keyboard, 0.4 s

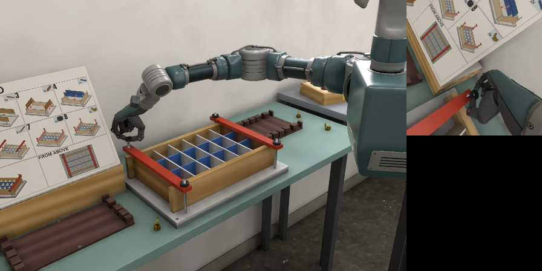R -240 555 1130, 1 100 0, -94 1 35, 10, tips 18 29 106, 18 64 107, 6 45 64, -10 42 57, -22 42 52. Base. Camera 660, -1 43 90, 100 3 0

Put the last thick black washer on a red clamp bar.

> a4 f3 s5 x10
